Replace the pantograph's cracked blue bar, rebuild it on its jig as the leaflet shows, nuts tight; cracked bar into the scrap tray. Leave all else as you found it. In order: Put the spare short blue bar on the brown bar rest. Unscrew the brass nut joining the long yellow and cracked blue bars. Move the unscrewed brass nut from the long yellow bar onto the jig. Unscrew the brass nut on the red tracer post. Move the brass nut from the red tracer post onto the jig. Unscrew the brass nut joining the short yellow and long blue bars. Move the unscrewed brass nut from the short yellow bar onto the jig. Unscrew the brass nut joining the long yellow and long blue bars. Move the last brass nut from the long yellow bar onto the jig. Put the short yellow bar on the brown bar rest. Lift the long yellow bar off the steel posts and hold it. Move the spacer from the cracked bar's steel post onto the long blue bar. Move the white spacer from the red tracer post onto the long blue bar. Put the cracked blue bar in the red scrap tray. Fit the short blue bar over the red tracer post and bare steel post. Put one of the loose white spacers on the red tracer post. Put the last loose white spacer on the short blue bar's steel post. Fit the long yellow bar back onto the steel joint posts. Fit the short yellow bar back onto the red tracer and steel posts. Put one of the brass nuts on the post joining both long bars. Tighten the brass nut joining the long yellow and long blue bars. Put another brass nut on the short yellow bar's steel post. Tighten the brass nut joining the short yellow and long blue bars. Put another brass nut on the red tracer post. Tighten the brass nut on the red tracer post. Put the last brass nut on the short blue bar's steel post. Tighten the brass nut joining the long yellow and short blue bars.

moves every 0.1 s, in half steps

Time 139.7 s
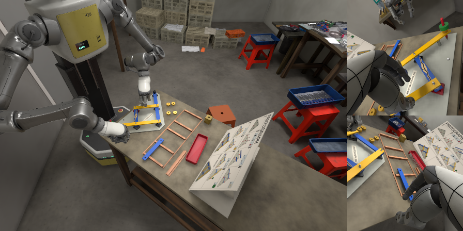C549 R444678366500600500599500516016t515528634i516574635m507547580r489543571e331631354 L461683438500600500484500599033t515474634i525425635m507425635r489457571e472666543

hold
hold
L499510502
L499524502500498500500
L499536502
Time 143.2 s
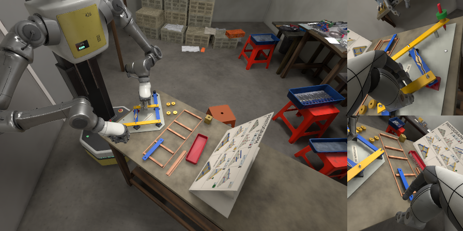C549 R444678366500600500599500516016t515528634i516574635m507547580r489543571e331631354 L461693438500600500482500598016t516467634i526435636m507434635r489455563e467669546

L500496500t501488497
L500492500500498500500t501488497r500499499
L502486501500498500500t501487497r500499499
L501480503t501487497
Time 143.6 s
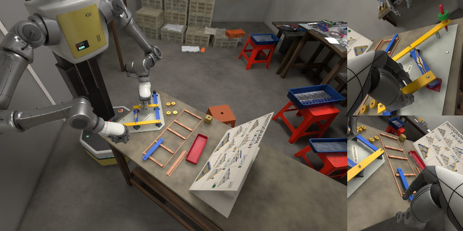C549 R444678366500600500599500516016t515528634i516574635m507547580r489543571e331631354 L461692438500600500481500598016t516467634i526435636m507434635r489454561e467669545

L499478504t501487496
L499484504t501488496
L499494502t501488496
Lt501488497
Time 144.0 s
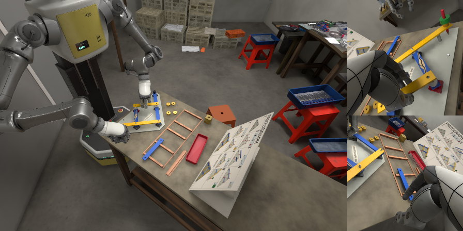C549 R444678366500600500599500516016t515528634i516574635m507547580r489543571e331631354 L461689438500600500481500598016t516467634i526435636m507434635r489454560e468668544

Lt501488497
L499496502t501488497
L499484502t501487496
L504472499500496500500t501487496
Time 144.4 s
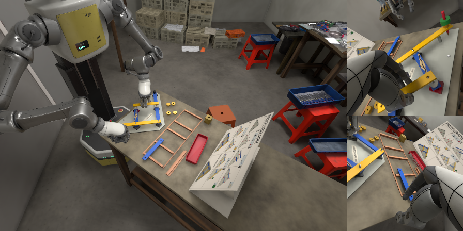C549 R444678366500600500599500516016t515528634i516574635m507547580r489543571e331631354 L462687438500600500480500598016t516467634i526435636m507434635r489454560e469668544

L529472482500488500500t501488496
L555478464500480500500t501488497
L572488448500474500500t501488497
L581494443501470498500t501488497
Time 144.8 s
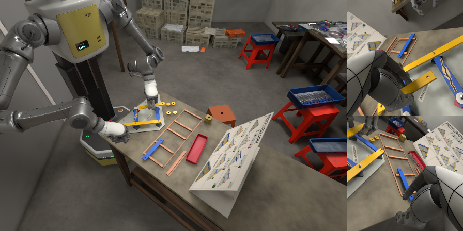C549 R444678366500600500599500516016t515528634i516574635m507547580r489543571e331631354 L474683429499600501465499594016t516467634i526435636m507434635r489454560e472666535

L583498442499468497500t501488497
R499498504 L585498442499468497500t501488497
L582498443498468499500t501488497
L582496443498468499500t501487497e512476434
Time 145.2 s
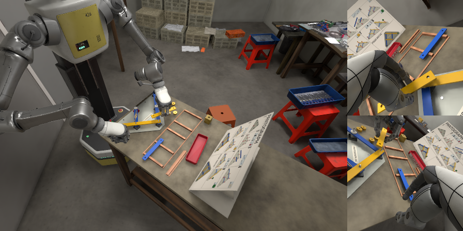C549 R444678366500600500599500516016t515528634i516574635m507547580r489543571e331631354 L492683416499600501444499583016t516467634i526435636m507434635r489454560e473663521

L585498442499468497500t501487497e512472432
L585498442499468497500t501488496m499505498e509468429
L582498443497468497500t501488496e506466426
L582500443497468497500t501488496e508460427
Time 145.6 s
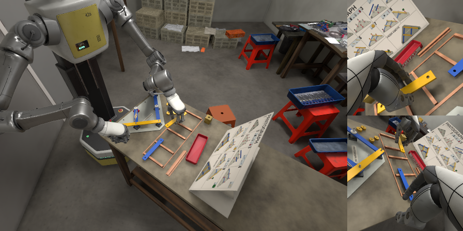C549 R444678366500600500599500516016t515528634i516574635m507547580r489543571e331630354 L510683403499600500426499568016t516467634i526435636m507434635r489454560e476656506

L574520451499470497500t501488497e517454438
L560540461499476497500t501488497e510462451
L535558478t501488497e494486468
L513566494499496497500t501488497e483508488
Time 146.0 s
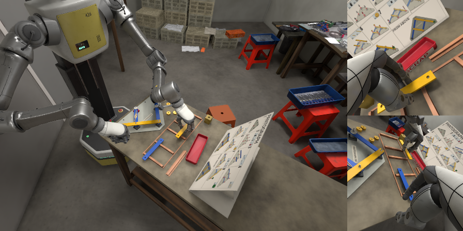C549 R444678366500600500599500516016t515528634i516574635m507547580r489543571e331630354 L520693395499600501418499557016t516467634i526435636m506434635r489454560e477649495

L501554503t501488497e484514497
L499536504t501488497e488510498
L499516504t501488497e494502498
Lt501488497
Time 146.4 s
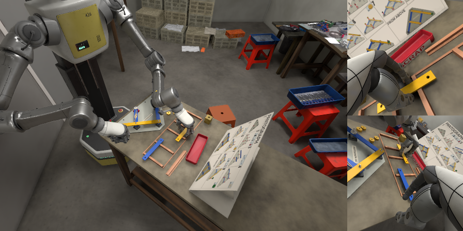C549 R444678366500600500599500516016t515528634i516574635m507547580r489543571e331631354 L520700395500600500418500557016t516467634i526435636m506434635r489454560e475652495

L499498504498500499500t501488497
Lt501488497i498507498
Lt500491498i499506498m500504499
Lt500497499i500502499m500501499
Lt500501500i501500500m500499500
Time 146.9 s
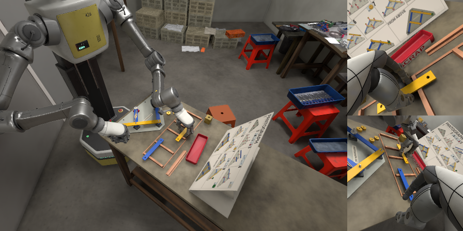C549 R444678366500600500599500516016t515528634i516574635m507547580r489543571e331631354 L520700395500600500418500557017t516468634i526435635m507434635r489454560e475652496

Li500499500
L499498502i500499500m500499500
Lt500501500i500498500m500499500
Lt500503500i500497500m500497500
Lt499507500i500492500m500493500r500501503
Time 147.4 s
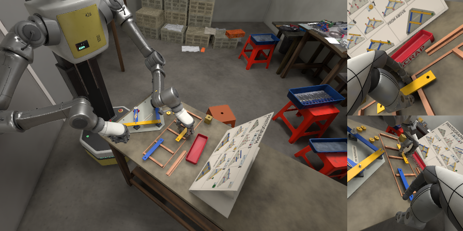C549 R444678366500600500599500516016t515528634i516574635m507547580r489543571e331631354 L520700395500600500418500557023t515471634i526431636m507431635r489454560e475652496

Lt499505500r500502506
Lt500502500m500495500r500502508
Lr500502507
Lr500501505
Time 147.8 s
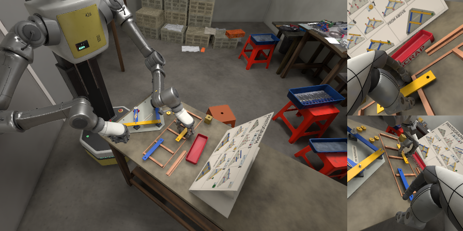C549 R444678366500600500599500516016t515528634i516574635m507547580r489543571e331631354 L520700395500600500418500557033t514474634i526425636m507425635r489457569e475652496

hold
hold
L499496502r500500501
L499482502
L499464502
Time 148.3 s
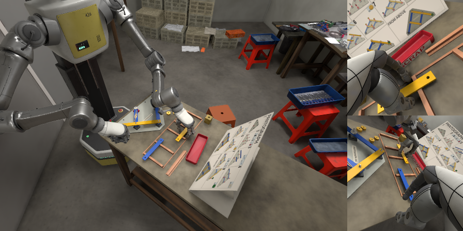C549 R444678366500600500599500516016t515528634i516574635m507547580r489543571e331631354 L520699395500600500418500557033t515474634i526425636m507425635r489457571e475652496

L497438503
L486420504500502500500
L454430506500512500500
L421456509500522500500
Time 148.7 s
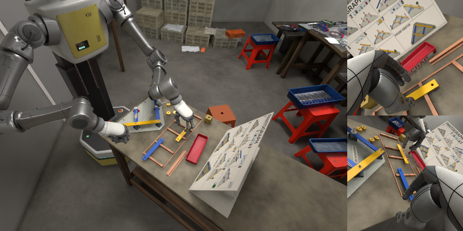C549 R444678366500600500599500516016t515528634i516574635m507547580r489543571e331631354 L516685395500600499420501560033t515474634i526425636m507425635r489457571e477650497

L399482510502528501500e494520523
L391494510502530501500
L389500509502532501500
L389500509501532503500
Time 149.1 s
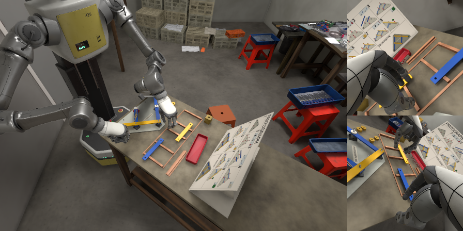C549 R444678366500600500599500516016t515528634i516574635m507547580r489543571e331631354 L494682397501600500434501575033t515474634i526425636m507425635r489457571e475656502

L389500511501530503500
L387500508499530502500
L389500509499530502500e484514505
L389498509501532503500e503498503
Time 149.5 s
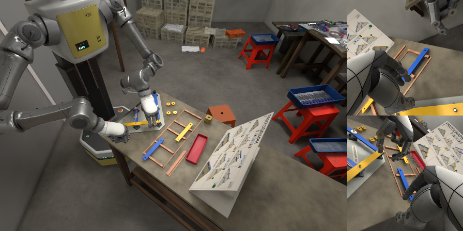C549 R444678366500600500599500516016t515528634i516574635m507547580r489543571e331631354 L471682399501600499452501588033t515474634i526425636m507425635r489457571e471660505

L389500511502532501500e513488498
L389500511502530501500e503496492
L396500509501528503500e489504488
L403500507501528503500
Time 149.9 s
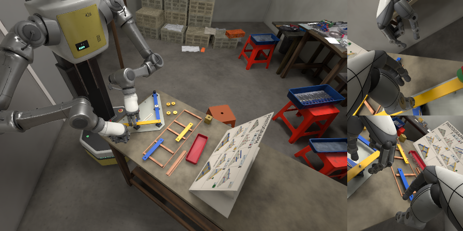C549 R444678366500600500599500516016t515528634i516574635m507547580r489543571e331631354 L448682401501600500473500596033t515474634i526425636m507425635r489457571e471660504

L426500507499522502500
L451498507499514502500
L475498504
hold
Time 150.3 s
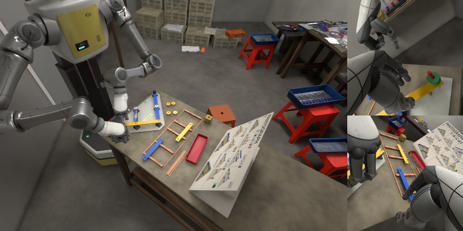C549 R444678366500600500599500516016t515528634i516574635m507547580r489543571e331631354 L436682402500600500484500599033t515474634i526425636m507425635r489457571e468661502

hold
hold
L499510504
L499524504
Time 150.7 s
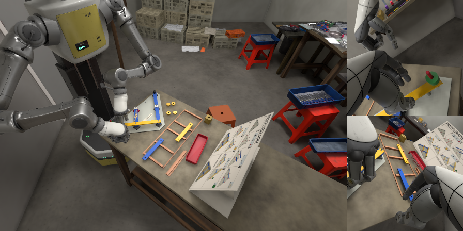C549 R444678366500600500599500516016t515528634i516574635m507547580r489543571e331631354 L436684402500600500483500599033t515474634i526425636m507425635r489457571e468661502

L499536502
L499542502500498500500
L499534502
L499522504
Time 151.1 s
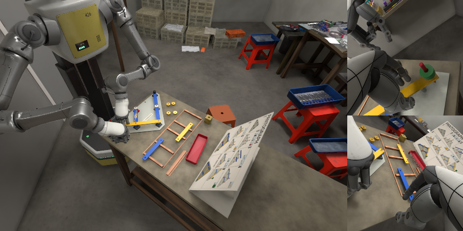C549 R444678366500600500599500516016t515528634i516574635m507547580r489543571e331631354 L436692401500600500483500598033t515474634i526425636m507425635r489457571e466664505

L499510504
L499502502
hold
L499498502
Lt500498500i499503500m500501500
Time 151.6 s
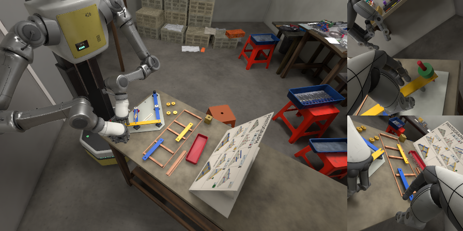C549 R444678366500600500599500516016t515528634i516574635m507547580r489543571e331631354 L436693401500600500483500598033t515474634i526425636m507425635r489457571e465664505

Lt501495500i499506500m500504500
hold
Lt501496500i500506500m500504500
Lt501496500i500506500m500504500
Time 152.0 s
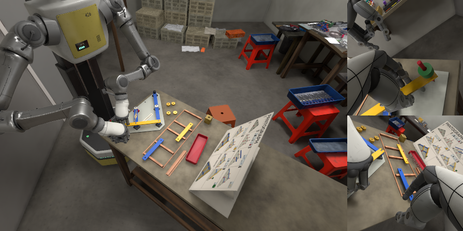C549 R444678366500600500599500516016t515528634i516574635m507547580r489543571e331631354 L436693402500600500483500598022t515469634i525432636m507429635r489457571e465664505

Li500506500m500504500
Lt500501500i500501499m500504500
Lm500504500
Lm500504500
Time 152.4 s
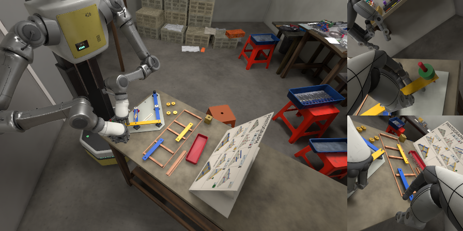C549 R444678366500600500599500516016t515528634i516574635m507547580r489543571e331631354 L436693402500600500483500598020t515470634i526434635m507434635r489457571e465664505

Lm500505500
Lt501493499i500502500m500501499r500500499
Lt501486497i499505499m500503498r500500497
Lt502481495i499507498m500506497
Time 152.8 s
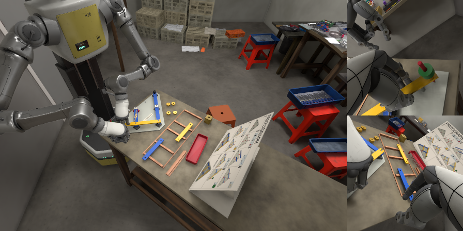C549 R444678366500600500599500516016t515528634i516574635m507547580r489543571e331631354 L436693402500600500483500598017t516467634i525434635m507434635r489457569e465664505

Lt501483495i499508498m500508497r500500497
Lt501484495i499509497m499509496r500500497
Lt501484495r500500497
Lt501484495r500500497
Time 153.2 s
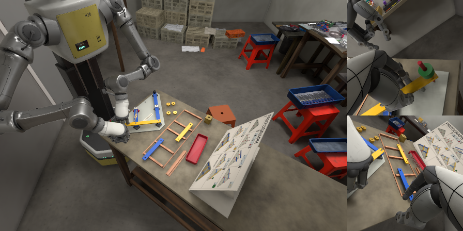C549 R444678366500600500599500516016t515528634i516574635m507547580r489543571e331631354 L436693402500600500483500598016t516467634i526435635m506435635r489457566e465664505

Lt501484495r500499497
Lt501484495r500499497
L499492502t501483495r500499497
L500486500t501483495m500508497r500499498
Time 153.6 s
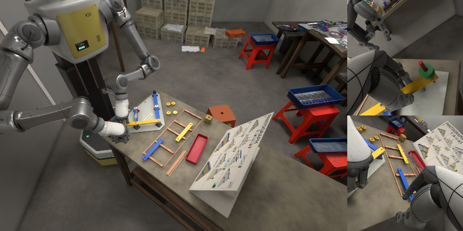C549 R444678366500600500599500516016t515528634i516574635m507547580r489543571e331631354 L436692401500600500483500598016t516467634i526435635m506435635r489456562e465664505

L500478500t501483495r500499498
L499476502t501483495r500498499
L499482504t501483495
Lt501483495
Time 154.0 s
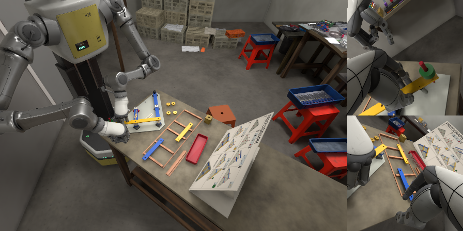C549 R444678366500600500599500516016t515528634i516574635m507547580r489543571e331631354 L436689401500600500483500598016t516467634i526435635m507435635r489454561e466663504

Lt501483495
Lt501483495
L499496502t501483495
L499486502t501483495
L499472502t501483495
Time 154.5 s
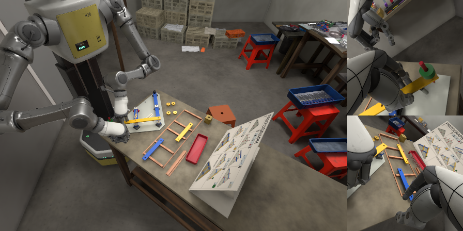C549 R444678366500600500599500516016t515528634i516574635m507547580r489543571e331631354 L436687401500600500483500598016t516467634i526435635m507435635r489453561e466663504

L503454505t501483495
L508440509t501483495e520478484
L528452529t501483495e533480509
L549472548t501483495e538488543
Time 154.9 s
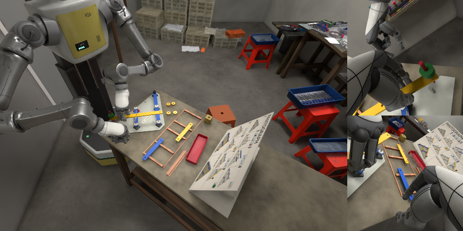C549 R444678366500600500599500516016t515528634i516574635m507547580r489543571e331631354 L440678405500600500483500598016t516467634i526435635m507435635r489453561e470660503

L562488561t501483495e538492563
L565496564t501483495
L565500564t501484495
L566500562t501484495
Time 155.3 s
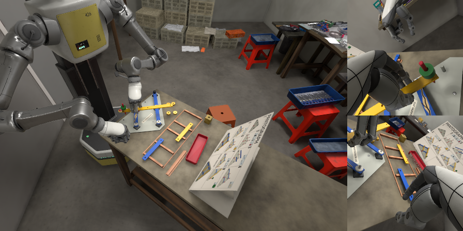C549 R444678366500600500599500516016t515528634i516574635m507547580r489543571e331631354 L454677418500600500483500598016t516467634i526435635m507435635r489453561e478658518

L564500562t501483495
R501498504 L564500562t501483495
R502500518 L566500562t500484495
R506502534 L566500562t500484495
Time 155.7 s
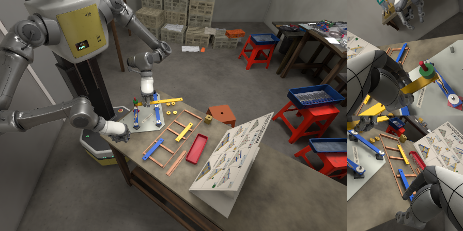C549 R444678368500600500599500516016t515528634i516574635m507547580r489543571e332631355 L469677431500600500483500598016t516467634i526435635m507435635r489453561e484655535

R510508558 L564498562t500484495
R515512581 L563498563t500484495
R519514595 L565500564t500484495
R519514601 L566500562t500484495
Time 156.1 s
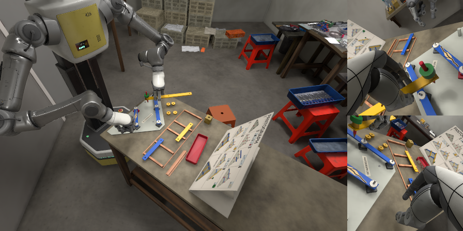C549 R448681385500600500599500516016t515528634i516574635m507547580r489543571e337640359 L483677444500600500483500598016t516467634i526435635m507435635r489453561e487650552

R518512597 L564500562500502500500t500484495
R516512590 L564500562t500484495
R513508568 L564500562t500484495
R508506545 L562500561t500484495
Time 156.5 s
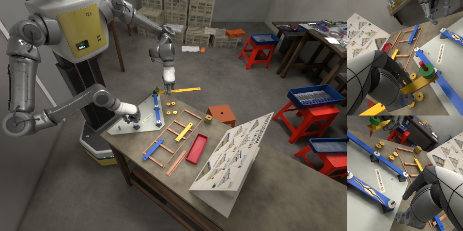C549 R451684402500600499599500516016t515528634i516574635m507547580r489543571e345650365 L497678457500600500484500599016t516467634i526435635m507435635r489453561e489642567

R503502522 L557498555t500484495
L551498549t500484495
L538498536t500484495
L524498523t500484495
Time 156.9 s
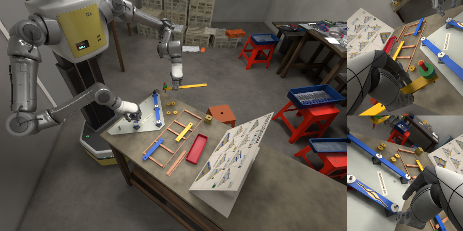C549 R452684404500600500599500516016t515528634i516574635m507547580r489543571e347651367 L507678466500600500484500599016t516467634i526435635m507435635r489453561e489634577

L509498511t500484495
L501498504t500484495
Lt500484495
Lt500484495
L498498499t500484495
Lt500484495
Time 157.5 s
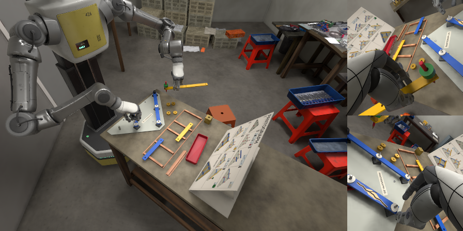C549 R452684404500600500599500516016t515528634i516574635m507547580r489543571e347651367 L508678467500600500484500599016t516467634i526435635m507435635r489453561e489633578

L498498499t500484495
R496500499 L496498499t500484495
Lt500484495
Lt500484495
L498498499t500484495
Lt500484495
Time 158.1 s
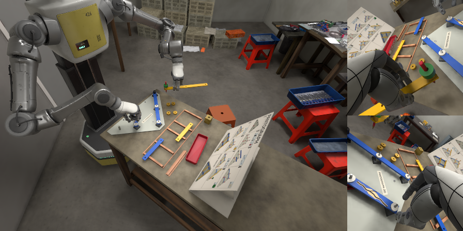C549 R451684403500600500599500516016t515528634i516574635m507547580r489543571e346651367 L508678467500600500484500599016t516467634i526435635m507435635r489453561e489633578

R499504502 Lt500484495
R503514503 Lt500484495
R507526504 Lt500484495
R506536506 Lt500484495
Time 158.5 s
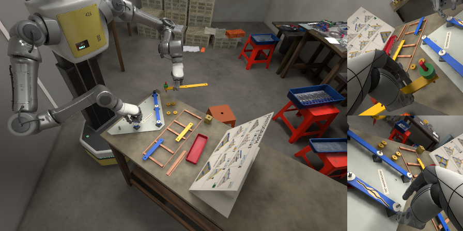C549 R453688404500600500599500516016t515528634i516574635m507547580r489543571e347653368 L508678467500600500484500599016t516467634i526435635m507435635r489453561e489633578

R504536506 Lt500484495
R501528503 Lt500484495
R499516502 Lt500484495
Lt500484495
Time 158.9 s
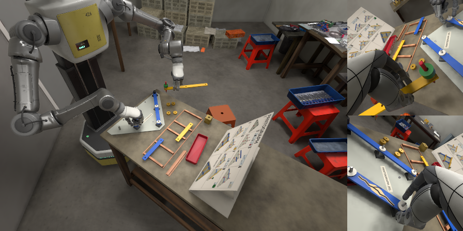C549 R453694405500600500599500516016t515528634i516574635m507547580r489543571e346655370 L508678467500600500484500599016t516467634i526435635m507435635r489453561e489633578

Lt500484495
R498498499 Lt500484495
Lt500484495
Rt501503500i500496500 Lt500484495
Rt501505500i500495500 Lt500484495
Ri500495500 Lt500484495
Rt500504500i500494500 Lt500484495
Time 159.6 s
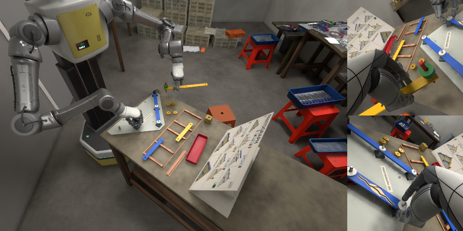C549 R453694405500600500599500516010t515532634i517569636m507547580r489543571e346655370 L508678467500600500484500599016t516467634i526435635m507435635r489453561e489633578

Rt500503500i500494500 Lt500484495
Rt500501500i500496500 Lt499484495
Rt500504499i501496498m500500499r500500499 Lt499484495
Rt500506498i501495498m500500497r500500497 Lt499484495
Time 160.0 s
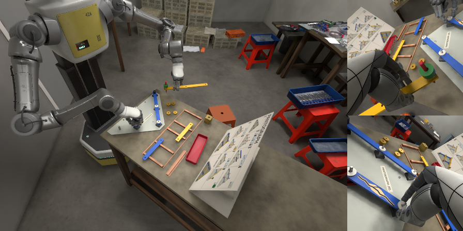C549 R453694405500600500599500516008t516532634i517566636m507547580r489543571e346655370 L508678467500600500484500599016t516467634i526435635m507435635r489453561e489633578

Rt501508498i501493498m500500496 Lt499484495
Rt501507499r500500497 Lt499484495
Rm500500497r500500497 Lt499484495
Rt500506499m500500497r500500497 Lt499484495
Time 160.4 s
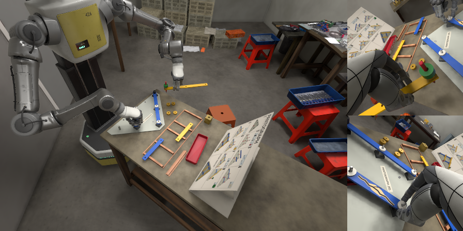C549 R453694405500600500599500516007t516533634i517566636m507547576r489544567e346655370 L508678467500600500484500599016t516467634i526435635m507435635r489453561e489633578

Lt499484495
R498496499m500500497r500501498 Lt499484495
R500490500 Lt499484495
R500482500 Lt499484495
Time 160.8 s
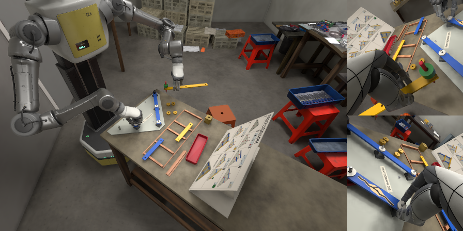C549 R454693404500600500599500516007t516533634i517566636m507547572r489544564e347655370 L508678467500600500484500599016t516467634i526435635m507435635r489453561e489633578

R498478499 Lt499484495
R497478501 Lt499484495
R497480501 Lt499484495
R497484501 Lt499484495
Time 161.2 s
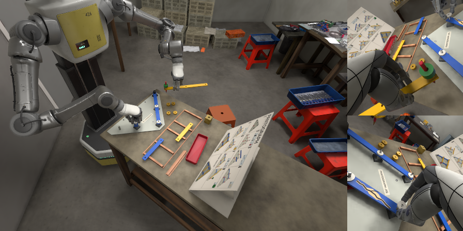C549 R454689404500600500599500516007t516533634i517566636m507547572r489545564e348654369 L508678467500600500484500599016t516467634i526435635m507435635r489453561e489633578

Lt499484495
Lt499484495
R498498499 Lt499484495
Lt499484495i498509497
R502496501 Lt499484495
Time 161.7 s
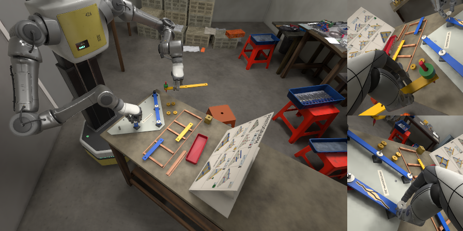C549 R454688404500600500599500516007t516533634i517566636m507547572r489545564e348653368 L508678467500600500484500599016t516467634i525435635m507435635r489453561e489633578

R509490505 Lt499484495
R527488513 Lt499484495
R549494525 Lt499484495
R565498533 Lt499484495
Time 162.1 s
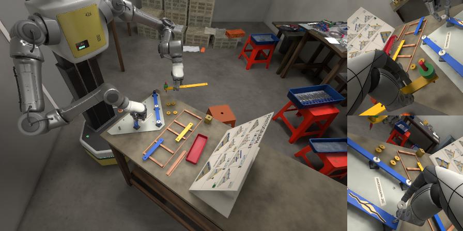C549 R461687408500600500599500516007t516533634i517566636m507547572r489545564e355654370 L508678467500600500484500599016t516467634i525435635m507435635r489453561e489633578

R576498536 Lt499484495
R582498538 Lt499484495
R582498538500500500500 Lt499484495
R568508531 Lt499484495
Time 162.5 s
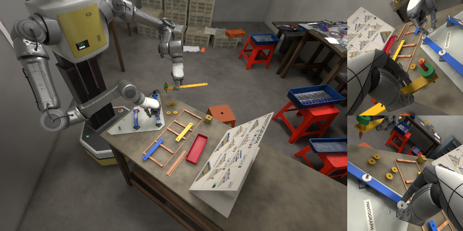C549 R479687416499600500599501516007t516533634i517566636m507547572r489545564e374655376 L508678467500600500484500599016t516467634i525435635m507435635r489453561e489633578

R544526521 Lt499484495
R520536511 Lt499484495
R503530503 Lt498484495
R498518499 Lt498484495
